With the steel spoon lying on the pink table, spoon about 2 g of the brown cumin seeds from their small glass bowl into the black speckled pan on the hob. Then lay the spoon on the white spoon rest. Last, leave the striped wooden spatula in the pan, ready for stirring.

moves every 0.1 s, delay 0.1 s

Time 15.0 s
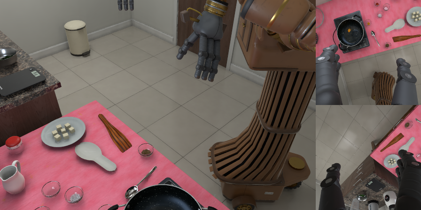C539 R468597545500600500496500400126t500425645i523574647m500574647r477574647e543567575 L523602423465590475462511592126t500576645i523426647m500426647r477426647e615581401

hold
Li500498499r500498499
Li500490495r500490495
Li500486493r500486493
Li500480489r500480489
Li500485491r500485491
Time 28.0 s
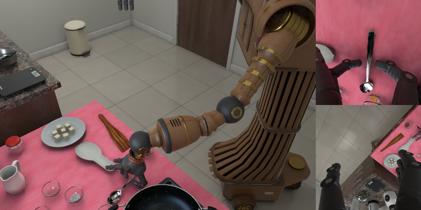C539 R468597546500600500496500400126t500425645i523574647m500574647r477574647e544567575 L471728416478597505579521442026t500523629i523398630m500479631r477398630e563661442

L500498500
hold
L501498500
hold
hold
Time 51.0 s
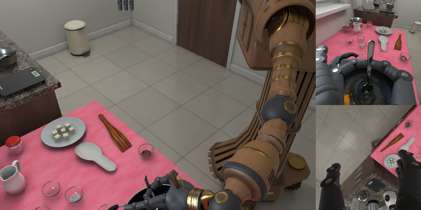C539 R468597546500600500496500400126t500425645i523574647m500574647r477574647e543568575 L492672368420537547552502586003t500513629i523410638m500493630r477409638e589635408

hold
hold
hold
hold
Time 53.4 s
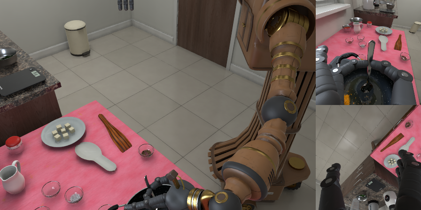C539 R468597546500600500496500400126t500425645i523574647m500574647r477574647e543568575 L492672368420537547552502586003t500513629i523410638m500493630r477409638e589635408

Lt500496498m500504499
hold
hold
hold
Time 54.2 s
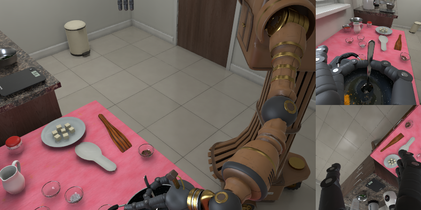C539 R468597546500600500496500400126t500425645i523574647m500574647r477574647e543568575 L492672368420537547552502586003t500513630i523410638m500493631r477409638e589635408

hold
hold
L498495506499501499500
L496489514499503498500
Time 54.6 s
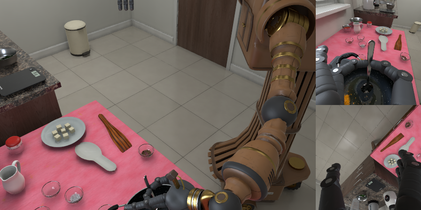C539 R468597546500600500496500400126t500425645i523574647m500574647r477574647e543567575 L491672369420538547552502585003t500513630i523410638m500493631r477409638e590635408

L494481526498507497500
L492475537497509496500
L491475549497511496500
L491479557497512497500
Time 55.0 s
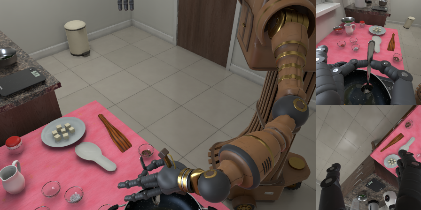C539 R468597546500600500496500400126t500425645i523574647m500574647r477574647e543567575 L488664381428543554561502579003t500513630i523410638m500493631r477409638e595632405

L491486560499512500500
L493493560501510502500
L495501556505506504500
L496508552507503506500
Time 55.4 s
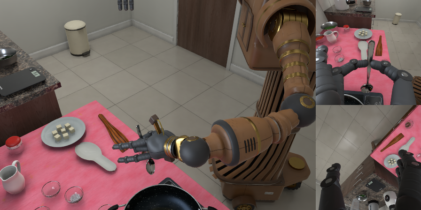C539 R468597546500600500496500400126t500425645i523574647m500574647r477574647e543567575 L484659411437542565573503568003t500513629i523410638m500493631r477409638e601630403

L497515550507503506500
L496521550507503505500
L494526550506504504500
L493529550504506503500
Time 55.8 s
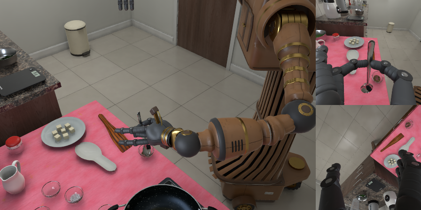C539 R468597546500600500496500400126t500425645i523574647m500574647r477574647e543567575 L483666431437531571575502566003t500513629i523410638m500492631r477409638e603637406

L493529547502506502500
L494528541502505501500
L496524532501504501500
L497519524
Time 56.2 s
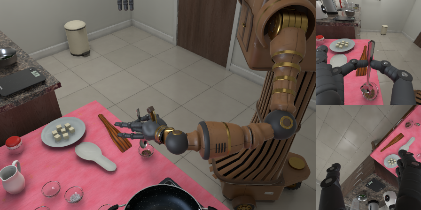C539 R468597546500600500496500400126t500425645i523574647m500574647r477574647e543567575 L479680452443526578581502559003t500513629i523410638m500492631r477409638e597660420

L498513515500501500500
L499508508
L500504504
hold
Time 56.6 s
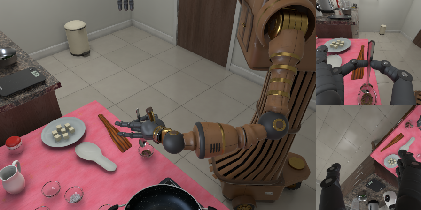C539 R468597546500600500496500400126t500425645i523574647m500574647r477574647e543567575 L479685456444526578581502558003t500513629i523410638m500492631r477409638e596664424

hold
hold
hold
L500499500
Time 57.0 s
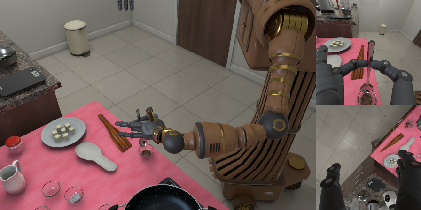C539 R468597546500600500496500400126t500425645i523574647m500574647r477574647e543567575 L479685457444526578581502558003t500513629i523410638m500492631r477409638e596664424

hold
L500499500500498500500
L501500499501493500500
L502503499501491501500
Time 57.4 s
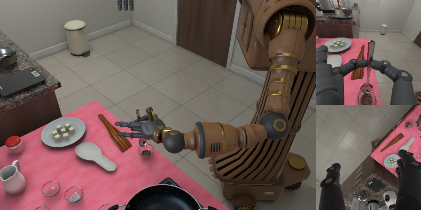C539 R468597546500600500496500400126t500425645i523574647m500574647r477574647e543567575 L479685456440526576579501562003t500513629i523410638m500492631r477409638e599663423

L502508500500494501500
L500511500
L499514500
L499514501
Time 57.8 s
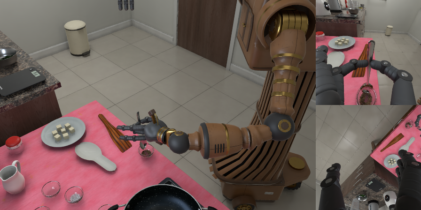C539 R468597546500600500496500400126t500425645i523574647m500574647r477574647e543567575 L479690456436525572575502566003t500513629i523410638m500492631r477409638e601665424

L500511501
L499508502498499499500
L497507503492496497500
L495505505488494495500
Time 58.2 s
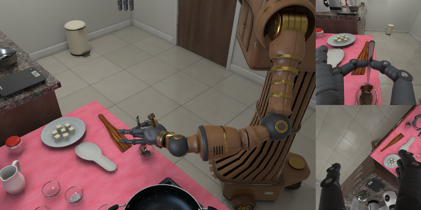C539 R468597546500600500496500400126t500425645i523574647m500574647r477574647e543567575 L478694457435530569573504568003t500513629i523410638m500492631r477409638e601667426

L495505505487493494500
L495505506486493495500
L495506509485495495500m500505497
L495507511485495495500
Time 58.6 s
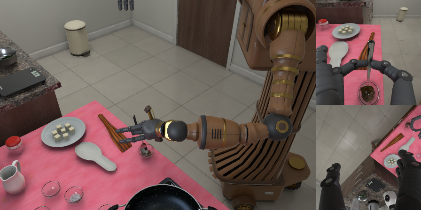C539 R468597546500600500496500400126t500425645i523574647m500574647r477574647e543567575 L475697460432549555568513573003t500513629i523410638m500492631r477409638e601669428

L496508513485496495500
L496509513484496495500
L496511513484496495500
L497512512484496495500
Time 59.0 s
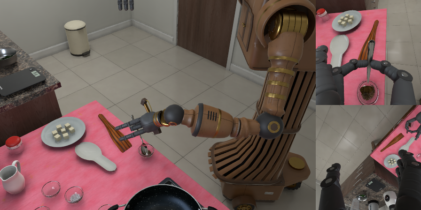C539 R468597546500600500496500400126t500425645i523574647m500574647r477574647e543567575 L473702465434565537564525572003t500513629i523410638m500492631r477409638e597676438

L498512511484496495500
L498512509485498494500
L500511508488502490500
L502508508492506488500
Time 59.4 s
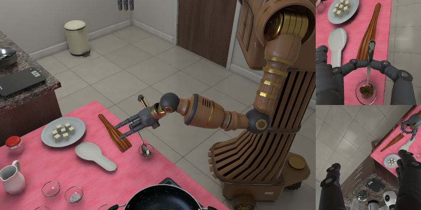C539 R468597546500600500496500400126t500425645i523574647m500574647r477574647e543567575 L473707469439576521565534568003t500513630i523410638m500493631r477409638e593681448

L502506509494507487500
L502506508495506486500
L501507507494505486500
L499509506493505486500
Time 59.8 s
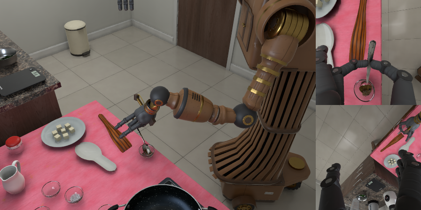C539 R468597546500600500496500400126t500425645i523574647m500574647r477574647e543567575 L474711472460590517578524558003t500513630i523410638m500493631r477409638e580681460

L498510505492504486500
L497510503491503486500
L497510501491502485500
L497508500491502487500
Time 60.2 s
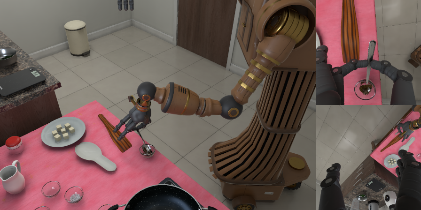C539 R468597546500600500496500400126t500425645i523574647m500574647r477574647e543567575 L473716473481598507585512551003t500513630i523410638m500493631r477409638e568678470

L496503502492501492500
L495500503494500495500
L495499503494500496500
L495498503493500496500
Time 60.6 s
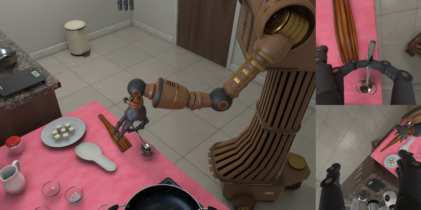C539 R468597546500600500496500400126t500425645i523574647m500574647r477574647e543567575 L471717474492600497587509549003t500513630i523410638m500493631r477409638e561674477

L494498505491500495500
L494498504490500495500
hold
L500499501
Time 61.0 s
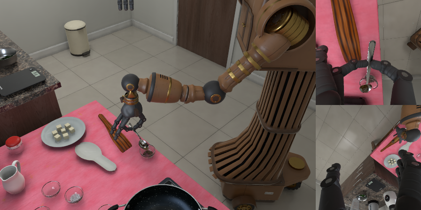C539 R468597546500600500496500400126t500425645i523574647m500574647r477574647e543567575 L469716475498599486587509548003t500513630i523410638m500493631r477409638e556671483

hold
hold
hold
hold
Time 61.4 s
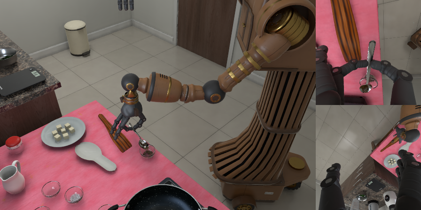C539 R468597545500600500496500400126t500425645i523574647m500574647r477574647e543567575 L470716475498599486587509548003t500513630i523410638m500493631r477409638e556671483

hold
hold
hold
hold
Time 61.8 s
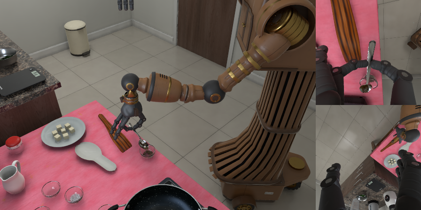C539 R468597546500600500496500400126t500425645i523574647m500574647r477574647e543567575 L469716475498599486587509548003t500513630i523410638m500493631r477409638e556671483

hold
hold
hold
hold
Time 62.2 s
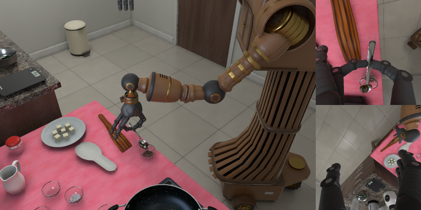C539 R468597546500600500496500400126t500425645i523574647m500574647r477574647e543567575 L469716475498599486587509548003t500513630i523410638m500493631r477409638e556671483

hold
hold
hold
L500496496499499500500
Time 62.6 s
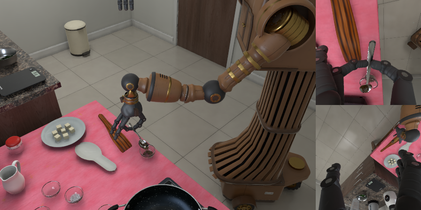C539 R468597546500600500496500400126t500425645i523574647m500574647r477574647e543567575 L469716475498599486587509548003t500513630i523410638m500493631r477409638e556671483

L500492491
L500487484499498500500
L501483477500496499500
L501479470500495499500
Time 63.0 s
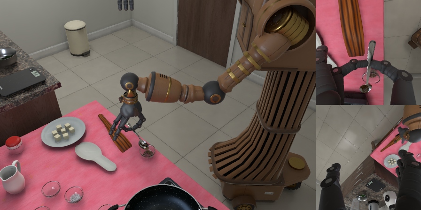C539 R468597546500600500496500400126t500425645i523574647m500574647r477574647e543567575 L470711468499599485585509551003t500513630i523410638m500493631r477409638e555670479

L500477465500494500500
L500476459500493500500
L501476454500493500500
L501475452500492500500
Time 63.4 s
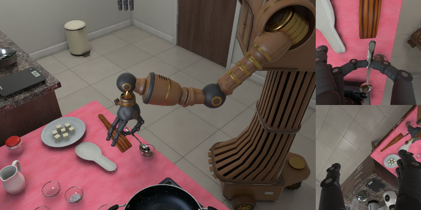C539 R468597546500600500496500400126t500425645i523574647m500574647r477574647e543567575 L470701451500599485580509559003t500513630i523410638m500493631r477409638e553665466

L502475451500492500500
L504477452501494500500
L507480453502496501500
L513484455502500501500
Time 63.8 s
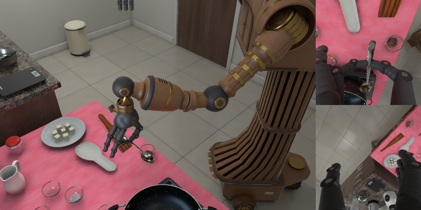C539 R468597546500600500496500400126t500425645i523574647m500574647r477574647e543567575 L471691429501599487574508567003t500513630i523410638m500493631r477409638e552657452

L520489457503503501500
L524493458504505501500
L525494460505506502500
L521492464506505503500
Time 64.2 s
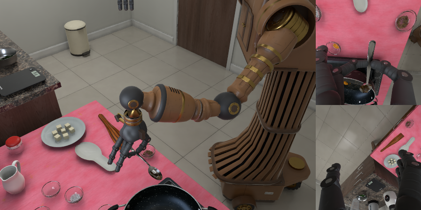C539 R468597546500600500496500400126t500425645i523574647m500574647r477574647e543567575 L479688413499600492577506563003t500513630i523410638m500493631r477409638e559654440

L515491468508502505500
L509491473511499507500
L505489476514496508500
L503488478514495509500
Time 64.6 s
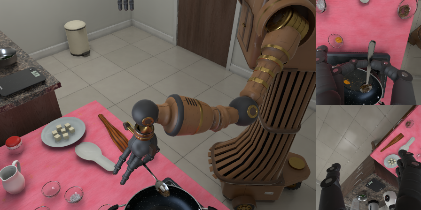C539 R468597546500600500496500400126t500425645i523574647m500574647r477574647e543567575 L485684399488599509577503564003t500513630i523410638m500493631r477409638e570646423

L503488479514494511500
L505490481514495511500
L506490482514496511500
L506490484514496511500
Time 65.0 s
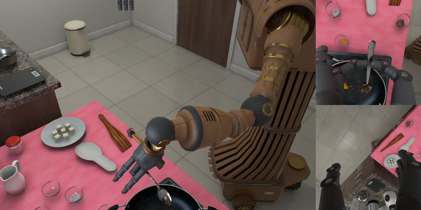C539 R468597546500600500496500400126t500425645i523574647m500574647r477574647e543567575 L486680391474593526572502569003t500513630i523410638m500493631r477409638e576641416

L507491485514497512500
L508493486514497512500
L510494485513497512500
L511494484513497513500
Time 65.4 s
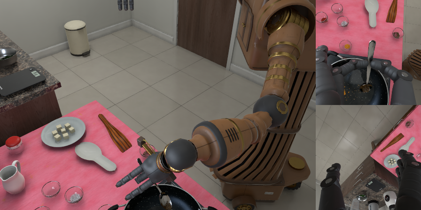C539 R468597546500600500496500400126t500425645i523574647m500574647r477574647e543567575 L490676384454577544568499573003t500513630i523410638m500493631r477409638e585635409

L511494484513497513500
L512494485513497513500
L513494485513497513500
L513495485512497512500
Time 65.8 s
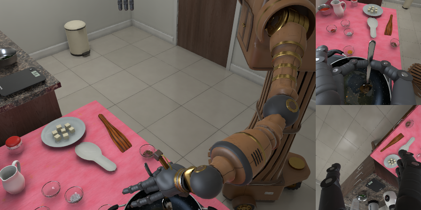C539 R468597546500600500496500400126t500425645i523574647m500574647r477574647e543567575 L494673378440560554566498575003t500513630i523410638m500493631r477409638e589633407

L513497487510498511500
L510498490508499509500
L506499494505499505500
L502499498503500502500
